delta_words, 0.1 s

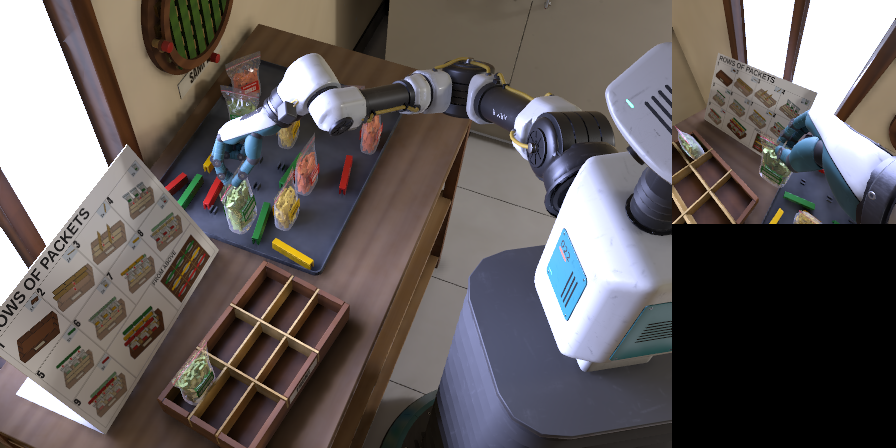R -171 974 785, -16 88 -45, -98 -8 19, 0, tips 17 46 122, 21 59 123, 4 56 121, -10 40 67, -22 39 60. Base. Camera 2044, 0 82 58, 100 0 0

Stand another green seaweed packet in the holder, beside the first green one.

R right 0 tipaway 0 open 1t500518491i500491497m500495498r500500500l501500499 B506512553
